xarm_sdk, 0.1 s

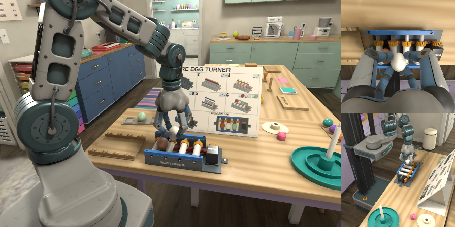R 446 -70 119, 2 0 -100, -67 -74 -1, 43, tips 0 -30 157, 32 0 158, 0 32 158, -30 0 157. Base. Camera -148 -249 493, 85 27 -44, 28 -96 -4
arm.set_servo_cartesian([445.8, -70.0, 119.0, -179.5, -1.0, -42.2])
arm.set_gripper_position(226)
arm.move_thumb(0.0, -29.8, 157.3)
arm.move_index(32.0, 0.0, 157.5)
arm.move_middle(0.0, 31.8, 157.7)
arm.move_ring(-29.9, 0.0, 157.3)
base.move(0.0, 0.0, 0.0)

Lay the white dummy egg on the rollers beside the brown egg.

arm.set_servo_cartesian([440.6, -76.5, 104.8, -179.9, 0.0, -42.5])
arm.set_gripper_position(147)
arm.move_thumb(0.0, -20.5, 153.8)
arm.move_index(18.8, 0.0, 152.5)
arm.move_middle(0.0, 17.7, 152.5)
arm.move_ring(-17.9, 0.0, 152.5)
